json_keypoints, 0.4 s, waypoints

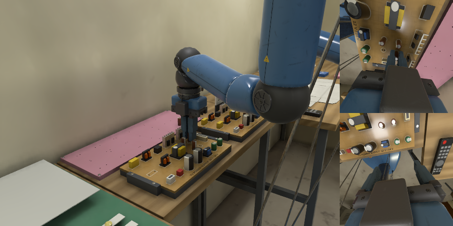R 230 -250 93, 0 0 -100, 0 -100 0, 94. L 370 87 35, 0 0 -100, 100 0 0, 11. Camera -67 723 382, 59 -74 -34, -79 -61 -4
{"right": {"points": [230.5, -250.3, 213.4, 230.4, -193.3, 93.4, 230.4, -307.3, 93.4]}, "left": {"points": [369.8, 87.3, 155.0, 385.1, 87.5, 35.0, 353.9, 87.4, 35.0]}}

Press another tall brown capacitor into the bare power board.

{"right": {"points": [230.3, -250.1, 213.4, 230.2, -193.2, 93.4, 230.2, -307.2, 93.5]}, "left": {"points": [370.0, 87.2, 152.3, 382.5, 87.5, 32.3, 356.8, 87.4, 32.3]}}
